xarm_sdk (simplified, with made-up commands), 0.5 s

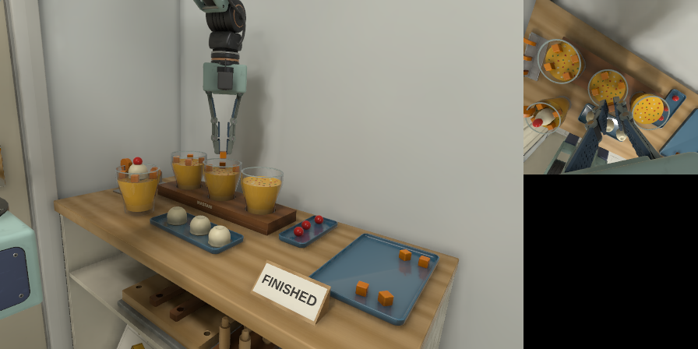R 562 106 164, 0 0 -100, 72 -70 0, 15. Base. Camera -2 -445 298, 77 59 -25, 62 -78 6
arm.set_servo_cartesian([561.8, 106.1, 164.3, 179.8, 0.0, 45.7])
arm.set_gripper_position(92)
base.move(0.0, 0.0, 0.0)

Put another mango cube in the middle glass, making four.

arm.set_servo_cartesian([561.8, 106.7, 149.8, 180.0, -0.4, 45.7])
arm.set_gripper_position(80)
